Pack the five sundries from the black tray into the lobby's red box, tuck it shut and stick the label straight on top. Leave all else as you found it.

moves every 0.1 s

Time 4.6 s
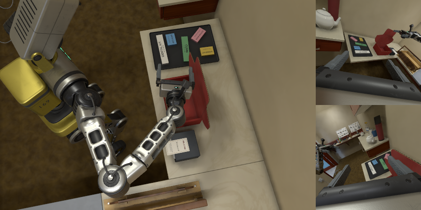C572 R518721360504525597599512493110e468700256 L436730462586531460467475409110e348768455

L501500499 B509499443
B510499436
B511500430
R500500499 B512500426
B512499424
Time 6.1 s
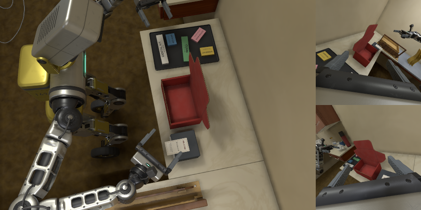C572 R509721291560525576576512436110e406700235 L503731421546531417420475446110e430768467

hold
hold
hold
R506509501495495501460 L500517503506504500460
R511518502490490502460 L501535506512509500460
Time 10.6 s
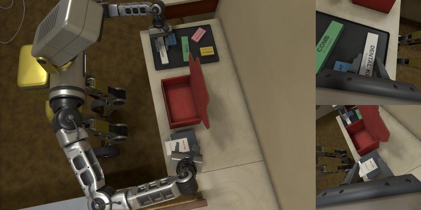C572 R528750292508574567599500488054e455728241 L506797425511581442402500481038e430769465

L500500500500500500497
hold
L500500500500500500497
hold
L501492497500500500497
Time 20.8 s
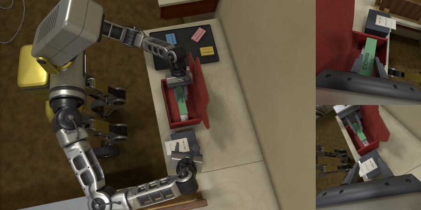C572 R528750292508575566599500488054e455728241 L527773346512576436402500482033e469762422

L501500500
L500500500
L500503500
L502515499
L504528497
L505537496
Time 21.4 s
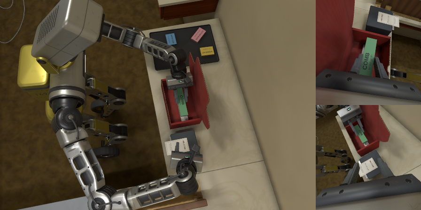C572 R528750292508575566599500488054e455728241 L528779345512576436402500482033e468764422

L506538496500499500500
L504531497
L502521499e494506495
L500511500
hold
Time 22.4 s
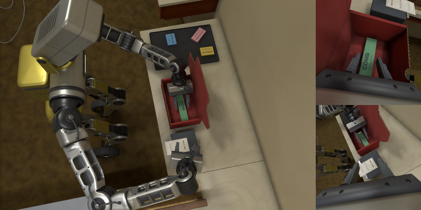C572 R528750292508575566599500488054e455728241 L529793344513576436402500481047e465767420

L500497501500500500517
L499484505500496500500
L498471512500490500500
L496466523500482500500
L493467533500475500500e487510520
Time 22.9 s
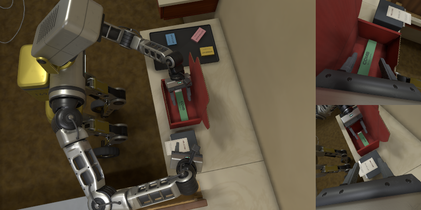C572 R528750292508575566599500488054e455728241 L528783350522576439406500466064e463768425

L492471539500471500500e484512519
L492476542500470500500e484510518
L493482544500471500500e484509517
L493488545500471500500e484508514
L494494543500473500500e486506516
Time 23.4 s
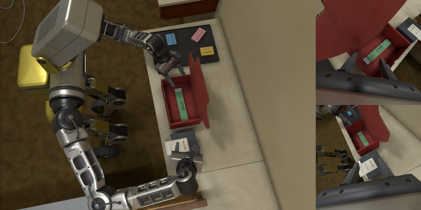C572 R528750292508575566599500488054e455728241 L524771373552575459437501422064e454774434

L496499540500476500500e490499523
L499503539501477500500e493493529
L501504539501477500500e495489531
L503507543500475500500e495486532
L506510547500473500500e496483532
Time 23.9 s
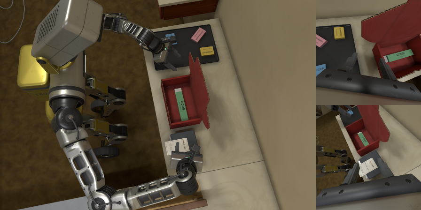C572 R528750292508575566599500488054e455728241 L524772395565575487479501402064e450770450

L510512549500471500500e499481529
L514514548500470499500e503480524
L518514546500470499500e508479517
L522513545500471500500e514478511
L526512543500471500500e519478504
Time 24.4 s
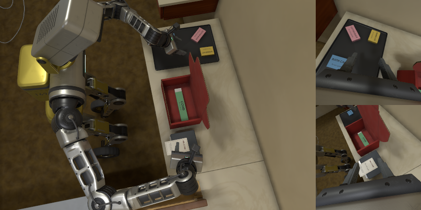C572 R528750292508575566599500488054e455728241 L532779421563574523533501406064e453759461

L529511542500471500500e523477498
L532509539500471500500e527476492
L533507536500472499500e530475486
L529505528500476499500e527477483
L522503520500482500500e522480484
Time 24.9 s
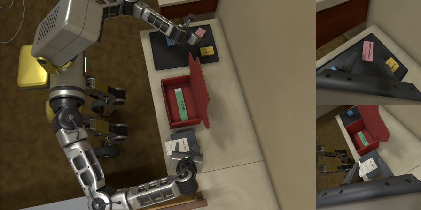C572 R528750292508575566599500488054e455728241 L549784442543574552576500435064e467746456

L512501510500491500500e512488491
L504500502
hold
hold
L504510505e500499501
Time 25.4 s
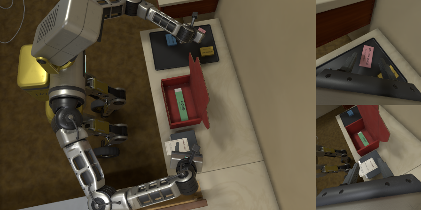C572 R528750292508575566599500488054e455728241 L552784444539574555581500442064e470743454

L507519511e501498500
L508522512e502496499
L507521509e503496498
L505518507e502498498
L503513504e501500498
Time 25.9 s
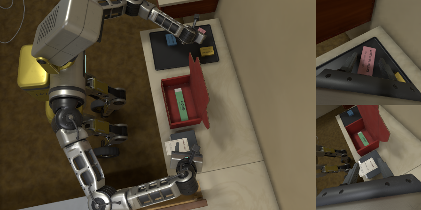C572 R528751292508575566599500488054e455728241 L556795449539574555581501442064e472741453

L501507501e500500499
hold
hold
hold
L500500500500500500475
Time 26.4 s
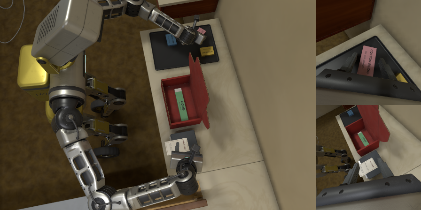C572 R528750292508575566599500488054e455728241 L556797450539574555581500442064e472741452

hold
hold
hold
L499498499500501500500
L495488495499505500500
L489479490499510500500
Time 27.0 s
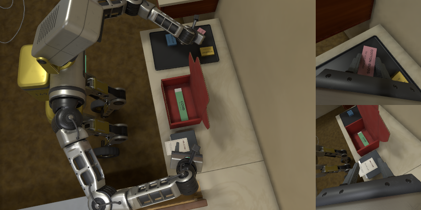C572 R528751292508575566599500488054e455728241 L556796449540574554580500440041e471741454

L481479482500519500500
L474485474501526500500
L470488468500529500500
L470488465500529500500
L472487463500529501500
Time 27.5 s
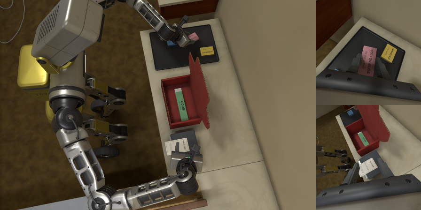C572 R528750292508575566599500488054e455728241 L543786436559574533549500413041e459737470

L473487461500530501500
L475486458500530500500e488489513
L476485455500530500500
L478484452500530500500
L480484450499529500500
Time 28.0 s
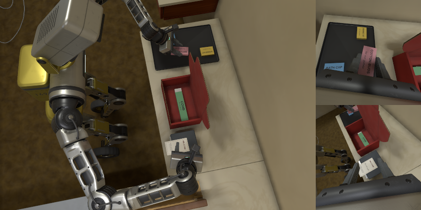C572 R528750292508575566599500488054e455728241 L528777411567574493489501401041e454732476

L483485447499529501500
L486486445500530501500e516492490
L490487443500530500500e521492485
L494489443500529500500e525491480
L498492445500528500500
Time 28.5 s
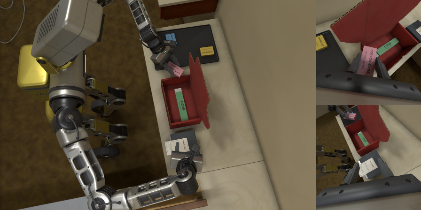C572 R528750292508575566599500488054e455728241 L521770384555574462443500418041e463728470

L501495449499527500500
L503498457499523500500
L505501464500520500500
L508505463500523500500
L511508460500526500500
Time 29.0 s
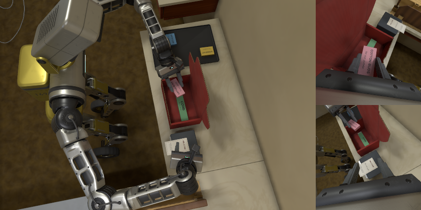C572 R528750292508575566599500488054e455728241 L523770357529574440410500456041e475728455

L511509465500523500500
L508507475500518499500
L504504488499510499500
hold
hold
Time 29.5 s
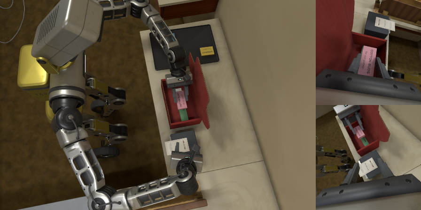C572 R528750292508575566599500488054e455728241 L527773346512574434402500482041e480731442

L500500500
L500502500
L502513499
L505525499
L506532499
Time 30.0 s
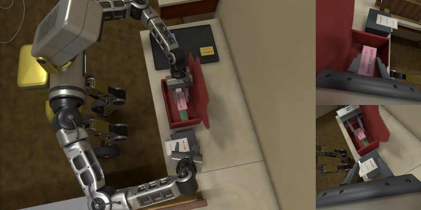C572 R528750292508575566599500488054e455728241 L528778345512574434402500482041e480734441

L506532499
L504526499
L502518499
L501509500
hold
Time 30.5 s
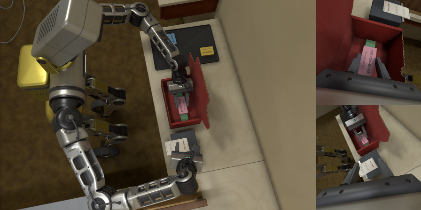C572 R528750292508575566599500488054e455728241 L529790345512574434402500482041e479740438

L500500500
hold
L500500500501501500514
hold
L500500500500500500500
hold
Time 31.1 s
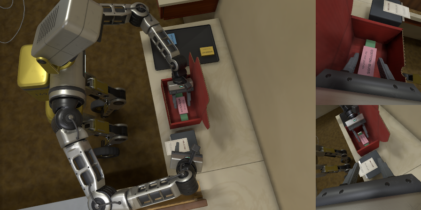C572 R528750292508575566599500488054e455728241 L529790345512574434402500482055e479740438

L500498501500500500515
L498487503
L496476508501500500500
L493475516503499501500
L489478524505499501500
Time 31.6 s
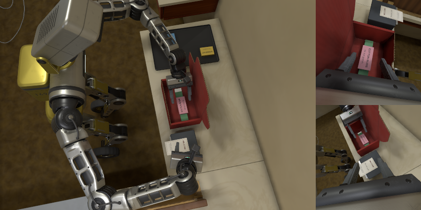C572 R528750292508575566599500488054e455728241 L527781350512576436402500481070e479735442

L487479535506499502500
L488479545507500502500
L490483551507500502500e485481534
L492487554507499502500e482483533
L493492555506499502500e479487532
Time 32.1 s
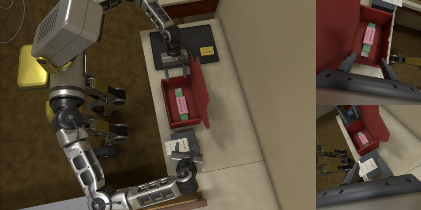C572 R528750292508574566599500488054e455728241 L522772373511583446402500480070e472725460

L494496556506500502500
L496501556506500501500
L497503556505500501500
L497507556505500502500
L498510555504499502500
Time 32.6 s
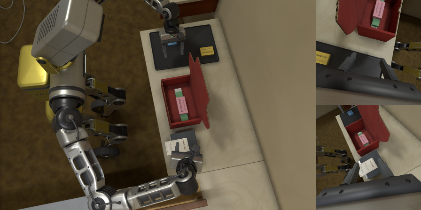C572 R528750292508575566599500488054e455728241 L520773407510589455402500479070e459723475

L498514554504499501500
L498516554504500501500
L498518553504500501500
L498519550
L498516540502500500500e487500507
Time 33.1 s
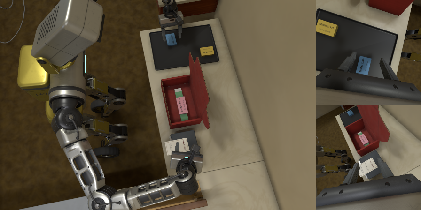C572 R528750292508575566599500488054e455728241 L518783435509591460402500478070e447724482

L499512529502500500500e493498504
L500506515
L500502505
hold
hold
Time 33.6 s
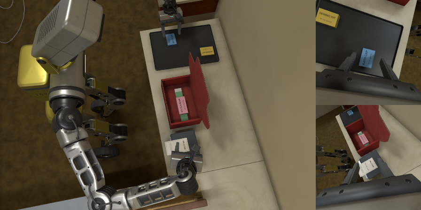C572 R528750292508575566599500488054e455728241 L518785441509592461402500478070e445724483

L501510495
L502519490500501500500
L502523489500502500500
L501521491
L500518494
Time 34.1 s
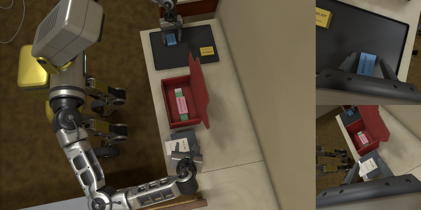C572 R528750292508575566599500488054e455728241 L519795436508592461402500480070e448727481

L501514496500500500500
hold
L500502499
hold
hold
L500500501500500500475
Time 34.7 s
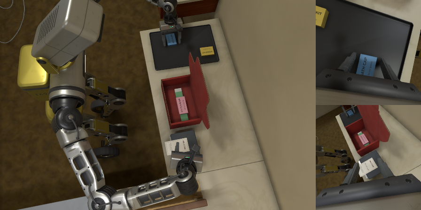C572 R528750292508575566599500488054e455728241 L519797435508592461402500480070e449729480

hold
hold
hold
L500493496
L500481490500500500497
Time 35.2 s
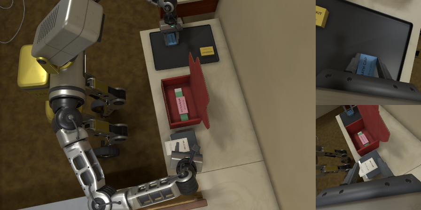C572 R528750292508575566599500488054e455728241 L519796435508592461402500480047e449728480

L500474478
L499475463
L499477453
L499478450
L500480450e522492485
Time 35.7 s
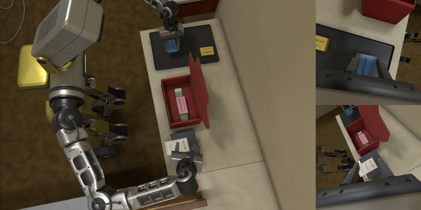C572 R528750292508575566599500488054e455728241 L519784418508592461402500480047e455725477

L501481449500501500500
L502482449
L503484448
L504486448
L506488448
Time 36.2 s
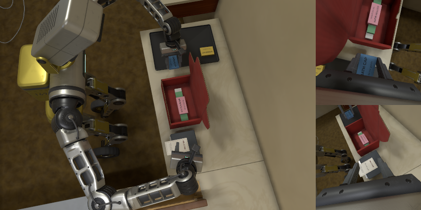C572 R528750292508575566599500488054e455727241 L519775390507592461402500481047e470722464

L507491448
L508494447
L509497450
L509500455e517495461
L508502460e513497464
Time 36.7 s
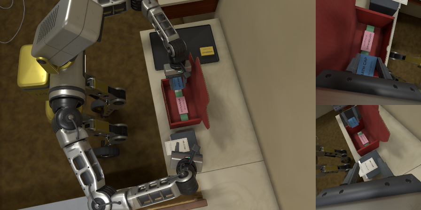C572 R528751292508575566599500488054e455728241 L524771359507592462402500481047e482720442

L507503463
L506504466
L506505470
L504503479
L501501491
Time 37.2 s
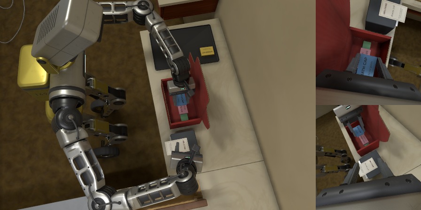C572 R528750292508575566599500488054e455728241 L527773342507592462402500481047e486721425

L500500498
hold
hold
L503511500
L506522499
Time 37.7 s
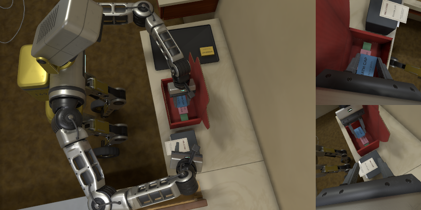C572 R528750292508575566599500488054e455728241 L528777342507592461402500481047e486722424

L508527498
L507526497
L504521499
L502515500
L500507500
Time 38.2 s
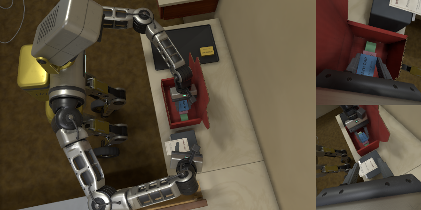C572 R528750292508575566599500488054e455728241 L530788341507592461402500481047e485729421

hold
L500500500
hold
L500500500500500500514
hold
hold
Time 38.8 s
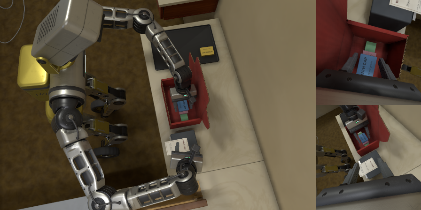C572 R528750292508575566599500488054e455728241 L530788341508592461402500481061e485729421

hold
L500498501500499500509
L499488506500497500500
L496477515499494499500
L492475530498488497500
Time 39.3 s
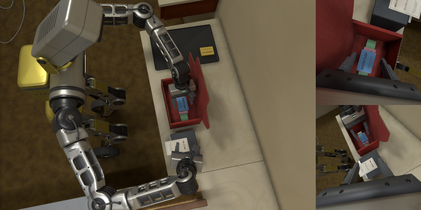C572 R528751292508574566599500488054e455728241 L529781345512591461403501474070e485726426

L489478543497482496500
L489482550497479496500
L490485552497478496500
L492488553497477496500
L496492554497476496500
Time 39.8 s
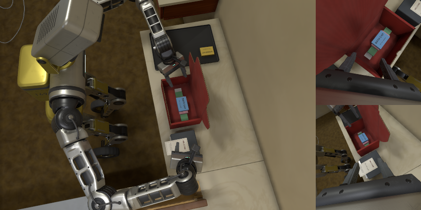C572 R528750292508574566599500488054e455728241 L524773373535587465422506437070e476720455

L502499555496475496500
L508505555496474495500
L516512553497473495500e477506525
L523518549497474495500
L531522543497475495500
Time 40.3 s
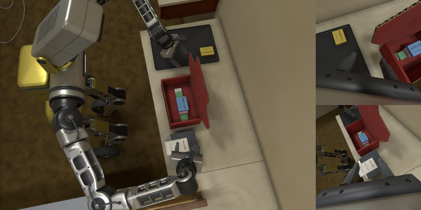C572 R528750292508575566599500488054e455728241 L532778402556581482462506408070e463723471

L535523537497477495500
L533518529497481496500
L531513523498483497500
L533506522498483496500
L536501523498482496500e512503486
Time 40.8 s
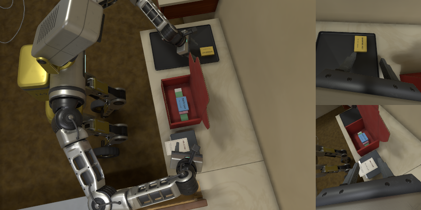C572 R528750292508575566599500488054e455728241 L551786417565576500497503400070e464730468

L532497521498483496500e513499486
L525495516498486497500e509501489
L514497509499492498500e505503493
Le501501498
hold
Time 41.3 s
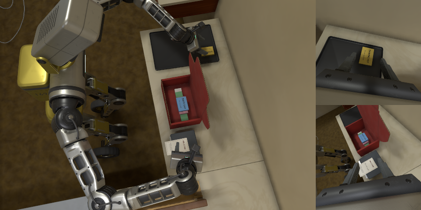C572 R528750292508575566599500488054e455728241 L560784422567573510514500401070e468731463

hold
L507509501
L513518502
L514523502
L512521502
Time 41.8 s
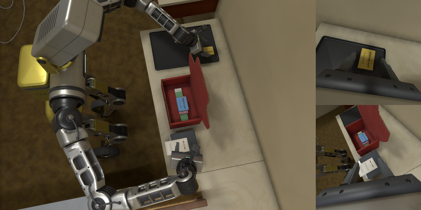C572 R528751292508575566599500488054e455728241 L564791423567574510514500401070e470734459

L509518501
L505514500
L502508501
hold
hold
hold
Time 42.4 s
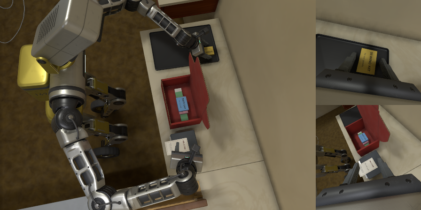C572 R528750292508575566599500488054e455728241 L567797423567573510514500401070e471737456

L500500500500500500475
hold
hold
hold
L496493498500502500500
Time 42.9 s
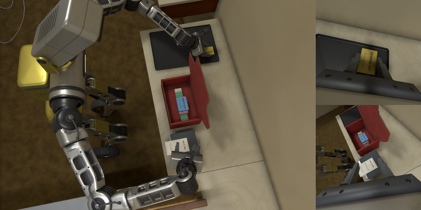C572 R528750292508575566599500488054e455728241 L567797424567573510514500401047e471737456

L489481497500505500500
L477474494500511500500
L462476489500518500500e478481534
L453479483500524500500
L451479478500527500500
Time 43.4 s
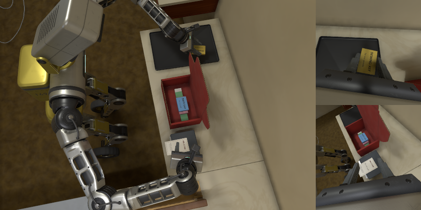C572 R528751292508575566599500488054e455728241 L551785418568573492488500401047e462729470

L453479473500528501500
L457480468500528501500
L463481464500528501500
L469484461500527500500
L476487461499524500500e506488497
